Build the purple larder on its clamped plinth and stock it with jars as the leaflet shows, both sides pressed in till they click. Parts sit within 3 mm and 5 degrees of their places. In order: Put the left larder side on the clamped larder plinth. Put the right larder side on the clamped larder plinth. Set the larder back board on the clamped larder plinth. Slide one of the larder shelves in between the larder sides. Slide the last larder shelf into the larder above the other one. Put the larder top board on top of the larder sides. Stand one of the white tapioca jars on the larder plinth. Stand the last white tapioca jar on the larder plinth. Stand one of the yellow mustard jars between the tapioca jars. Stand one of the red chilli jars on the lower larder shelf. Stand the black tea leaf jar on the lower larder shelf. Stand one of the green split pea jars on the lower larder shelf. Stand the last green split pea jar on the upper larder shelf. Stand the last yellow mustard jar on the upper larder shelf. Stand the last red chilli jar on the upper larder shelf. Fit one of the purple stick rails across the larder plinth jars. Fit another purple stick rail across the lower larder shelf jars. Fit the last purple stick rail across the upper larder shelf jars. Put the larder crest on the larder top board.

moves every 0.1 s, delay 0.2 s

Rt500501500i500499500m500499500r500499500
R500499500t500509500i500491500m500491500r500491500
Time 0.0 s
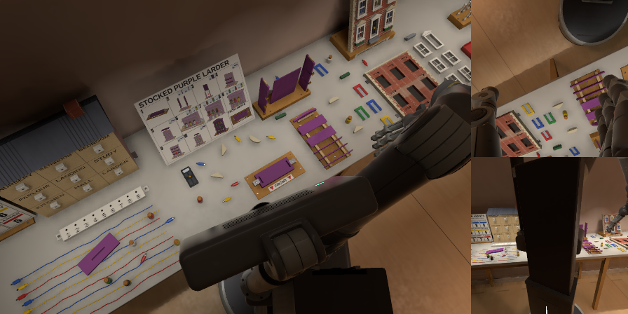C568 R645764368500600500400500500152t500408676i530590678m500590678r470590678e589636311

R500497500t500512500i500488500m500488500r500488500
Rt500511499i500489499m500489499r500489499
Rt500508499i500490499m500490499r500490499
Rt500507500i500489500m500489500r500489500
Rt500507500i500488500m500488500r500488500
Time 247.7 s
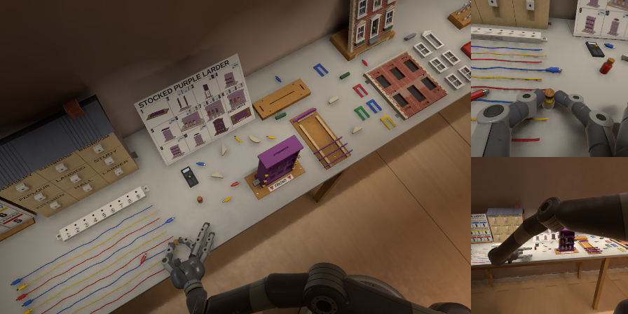C568 R451817297462547579589495546013t500481676i530622660m500517678r470624657e557727255

Ri500498501m500495498r500495504
Rt500504498i500493505m500494498
Ri500492506r500494504
R500499500i500492506r500494505
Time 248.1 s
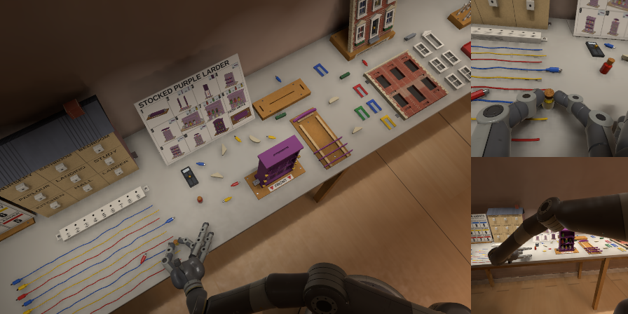C568 R451817297462547579589495546012t500480676i530620661m500516678r470619662e557727255

R500493500t500504499i500492505r500493505
R500486500i500492505r500493504
R501481500r500499500
R501479500
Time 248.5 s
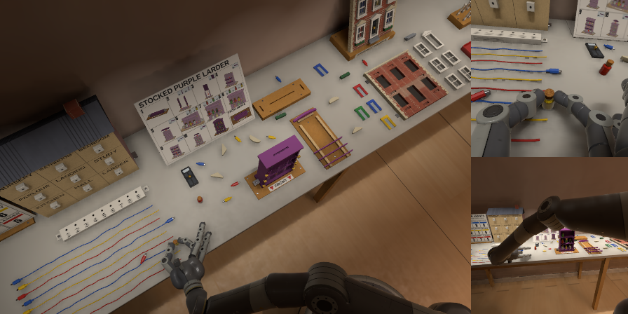C568 R451815297461547579589495546012t500481675i530610668m500516678r470612668e557726255

R500481500
R500486500
R500492501
hold
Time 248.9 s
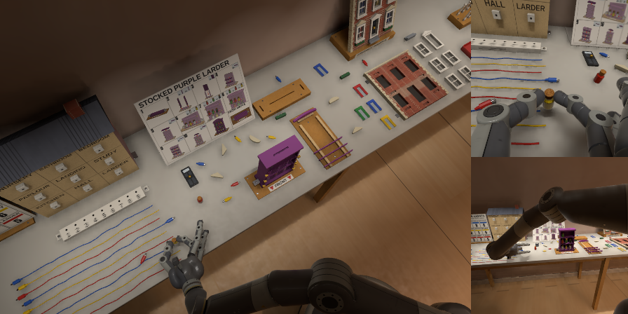C568 R451806296461547579589495546012t500481676i530606670m500516678r470607671e558719257

R500500500
hold
R502500500
R509498503
R518495507
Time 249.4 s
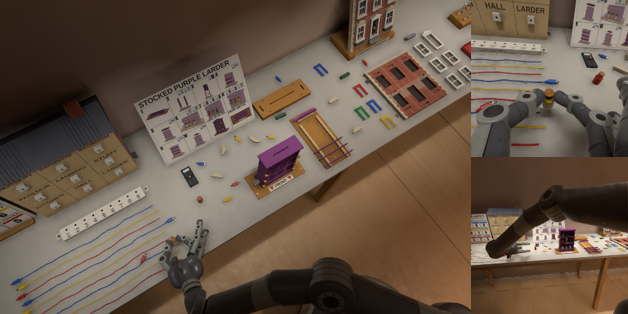C568 R451805297462547579589495546012t500481676i530606670m500516678r470607671e558717257

R531492513
R542490516e521469528
R549488519
R553487520
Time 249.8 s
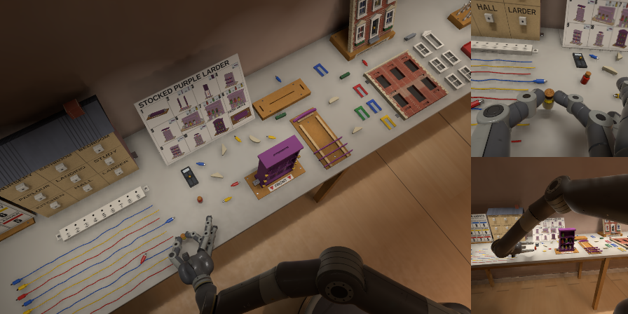C568 R462803300461547579589495546012t500481676i530606670m500516678r470607671e562710263

R554487521
R554487521e531467521
R554487521e533470520
R554487521e533470516
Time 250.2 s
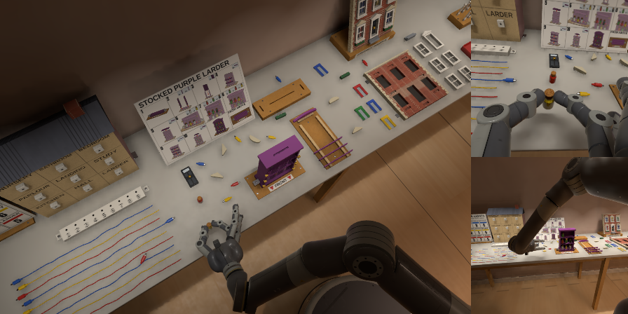C568 R485797309461547579588496547012t500481676i530606670m500516678r470607671e575694274

R554487521e534471514
R553487522
R552487526
R549487528
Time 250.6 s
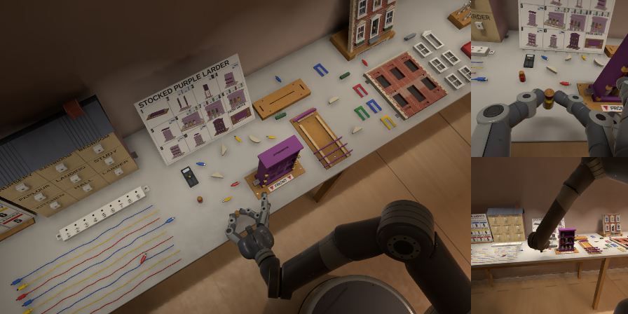C568 R509791317461547579588496546012t500481676i530606670m500516678r470607671e590681282

R547488531e539479509
R545488535e541482509
R542487539
R539487540
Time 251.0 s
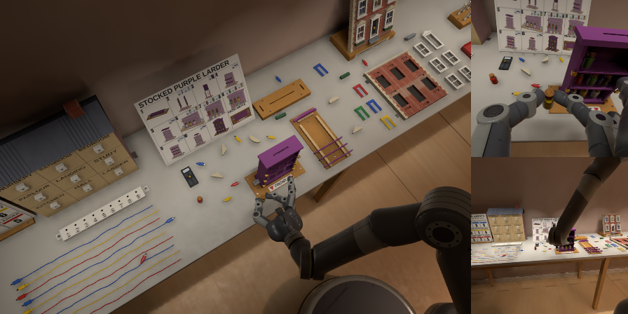C568 R531785330461547579589495546012t500481676i530606670m500516678r470607671e606670285

R535488538
R531489536
R523492527
R515495517
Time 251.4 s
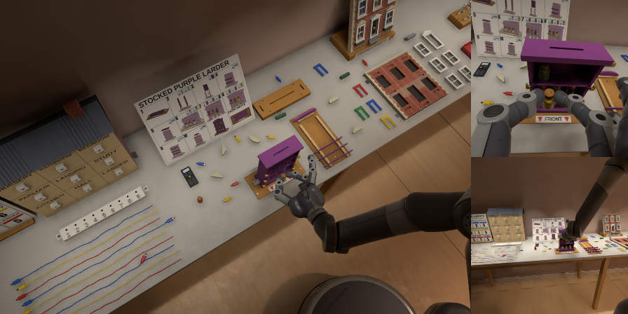C568 R548780347461547579589495546012t500481676i530606670m500516678r470607671e622662287

R507498508
hold
hold
hold
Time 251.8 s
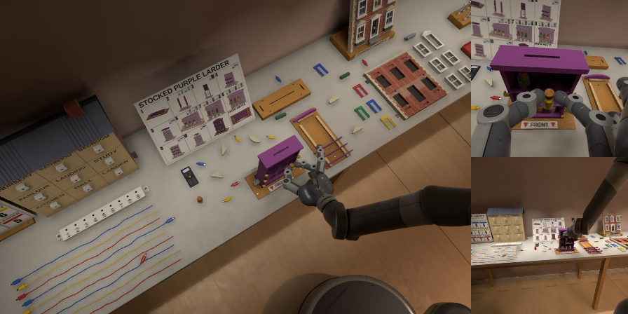C568 R554778354461547579589495546012t500481676i530606670m500516678r470607671e629660286

R497500505
R494501511
R491502514499500500500
R490501515
R493501511
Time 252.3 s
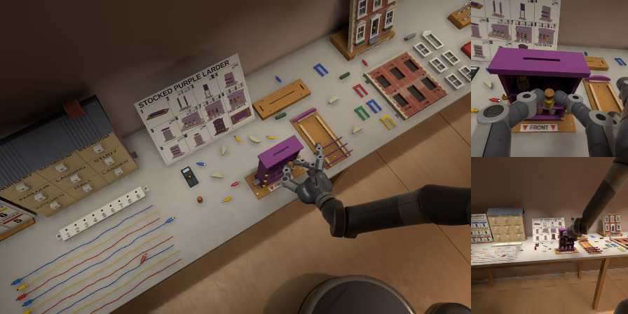C568 R552778356461547579589495546012t500481676i530606670m500516678r470607671e628661287

R496502507
R498502503
hold
hold
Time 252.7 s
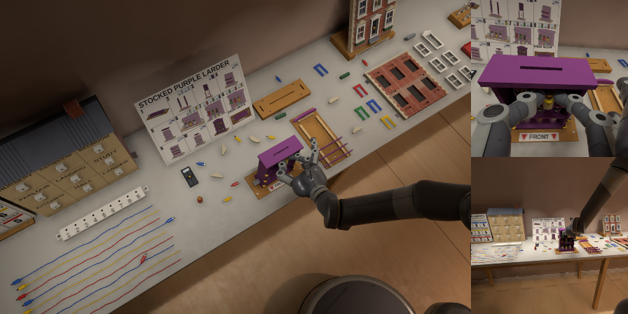C568 R549779361462548579589496546012t500481676i530606670m500516678r470607671e627664289

R500500500t500503499m500497499r500506496
Rt500501500m500499500r500502499
Rt500499500m500501500r500499500
R501500499t500498500m500502500r500498501
R502500497t500497500m500502500e504500502
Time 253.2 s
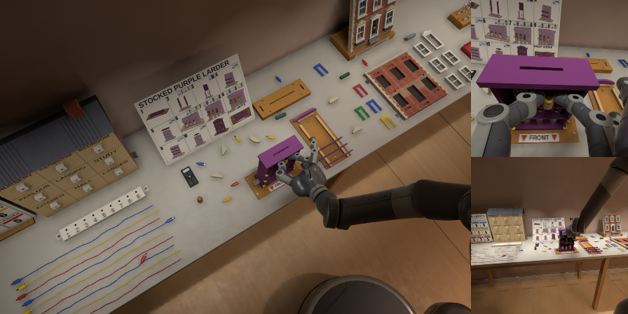C568 R549780361461548579589496546013t500481676i530606670m500517678r470610669e627664289

R502500496r500497502
R504501493i500503498m500502500r500501500
R507500489i500511493r500510493
R507499489i500513491r500513491
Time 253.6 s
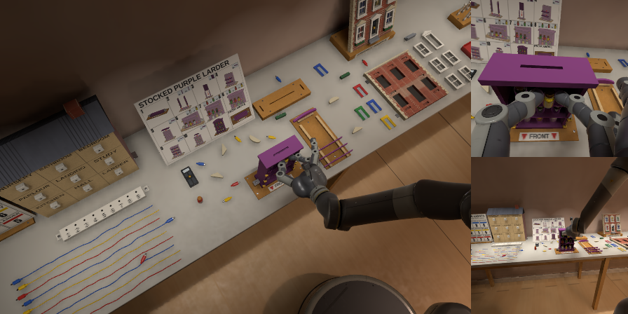C568 R550780360461548579589496546017t500478676i530606670m500519678r470606671e628664289

R506500490i500513491
R503500495i500509493r500508493
Ri500506495
R500500500r500505496
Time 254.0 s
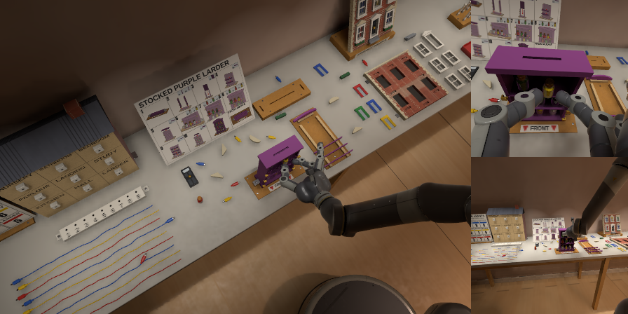C568 R552780356461548579589496546019t500478676i530618662m500520678r470617664e629662288

Rr500507494
Rt500504500i500502498m500496500
Rt500505500m500495500
Rt500505500m500495500
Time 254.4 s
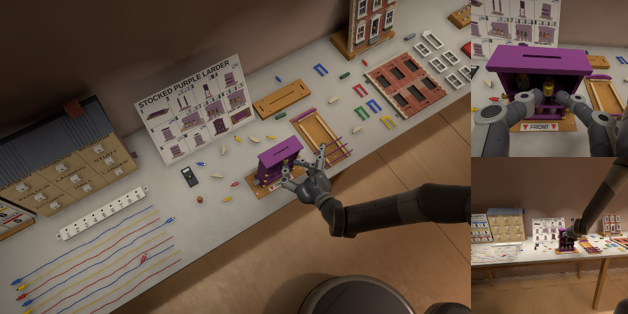C568 R553780355461548579589496546019t500478676i530622659m500520678r470620661e629662288

Rt500502500m500498500
Rt500503499i500501499m500495498r500499500
Rt500503500i500503497m500498500r500501499
Rt500503499i500502498m500496499r500501499
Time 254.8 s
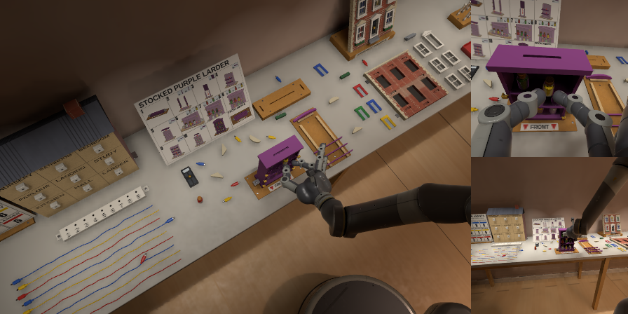C568 R553780355461548579589496546010t500482676i530622659m500515678r470623658e629662288

Rt500503499i500499501m500496499r500499501
Rt500501500i500503497m500499500r500503497
R499502500501503500500t500503499i500501499m500496498r500501499
R497503500502508500500t500499501i500505496m500502501r500504496
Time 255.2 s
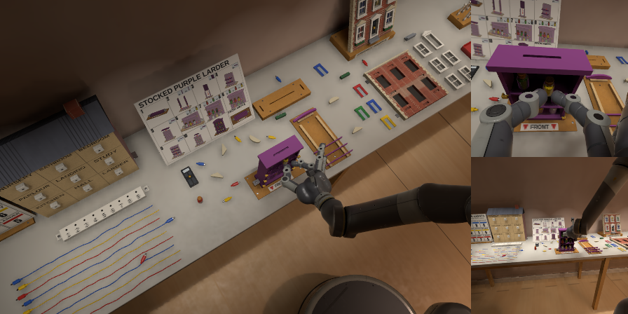C568 R553780355461548579589496546004t500485675i530621660m500512677r470621660e629662288

R495504500503510500500t500499501r500505496
R494504500503511500500
R495504501503512501500i500502498
R495504500503512501500
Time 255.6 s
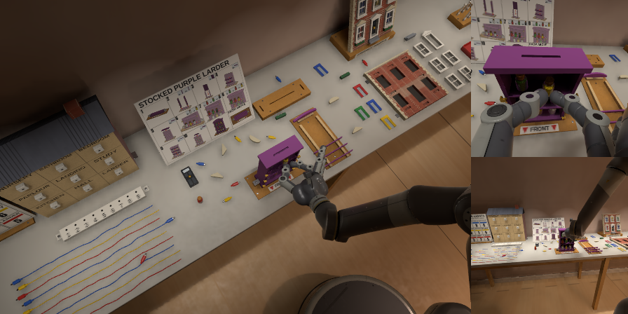C568 R552781355469545583593495538003t500485675i530623659m500511677r470621661e623664289

R495504500504512500500
R495504500504512500500
R495504500503512500500
R495504501503511500500
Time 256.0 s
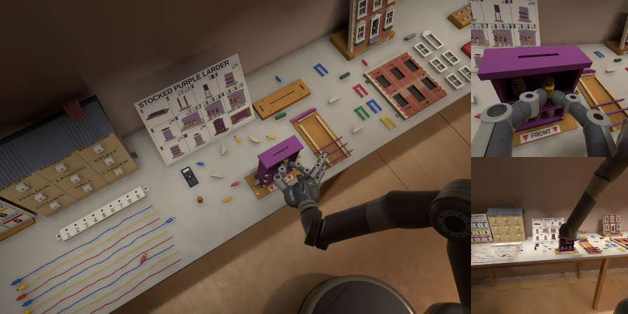C568 R550782356484541590598494520005t500485676i530625657m500512678r470625657e613670289

R497502505502507500500
R501501509501503500500
R505500512
R506500512e508503506
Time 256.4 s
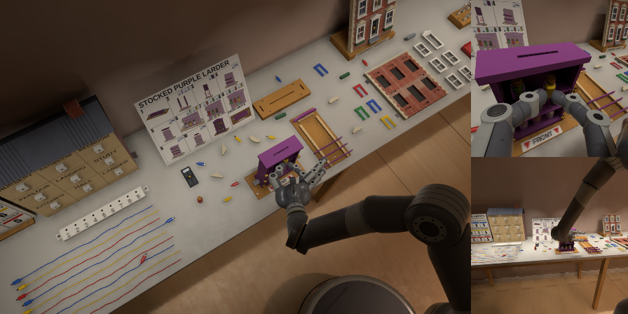C568 R548784358498537593600494505005t500485676i530625657m500512678r470625657e605676289

R506500511
R506500510
hold
R501500500
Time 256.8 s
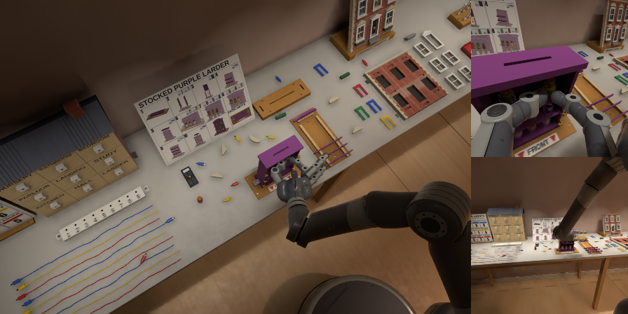C568 R551784363498537593600494505005t500485676i530625657m500512678r470625657e608676291

R501500493
R503499488500499500500
R508498482500495500500
R513498479500492500500
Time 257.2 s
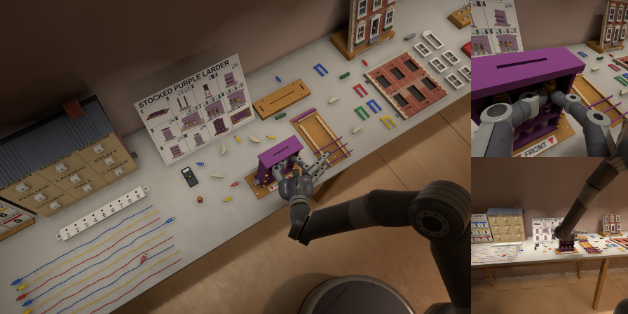C568 R552784362498537593600494505005t500485676i530625657m500512678r470625657e608676290

R513498482500492500500
R510499487500494500500
R505500493500497500500
hold
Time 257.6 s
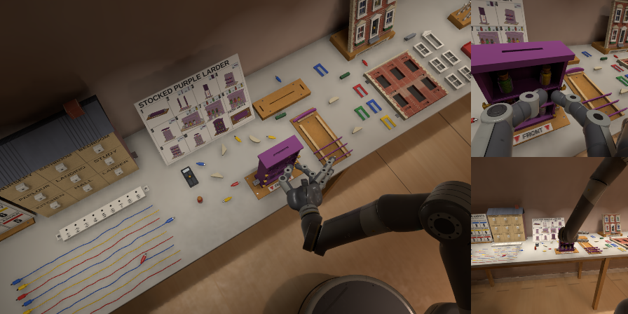C568 R556783353488537592599494516005t500485676i530625657m500512678r470625657e612670288

hold
hold
R500496498500499500500t500492500m500509500
R500490495500498500500t500489500m500512500e508492497
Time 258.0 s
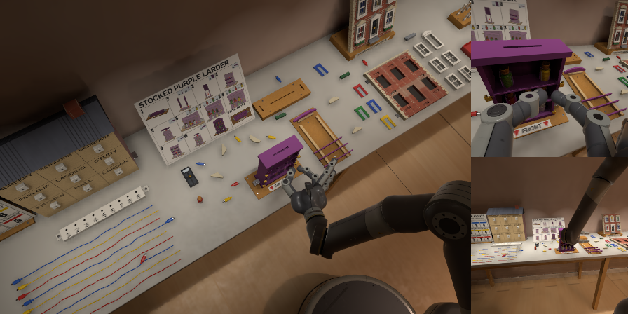C568 R557783352486537592598494517005t500485676i530625657m500512678r470625657e612670288

R501482491499497501500
R502474487498496501500
R502463482498494502500t500497500
R501455477498493503500
